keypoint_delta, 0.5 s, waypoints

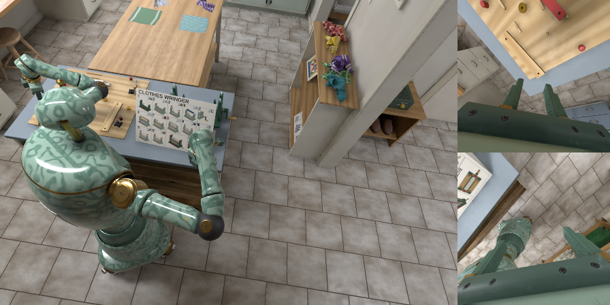R -28 946 519, 1 100 0, 77 0 -64, 110. L -876 1006 944, -31 95 9, 50 25 -83, 40. Base. Camera 1219, 7 84 54, 100 -9 0

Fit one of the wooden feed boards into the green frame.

R501500500 L444567548561502490515518443 B500500500
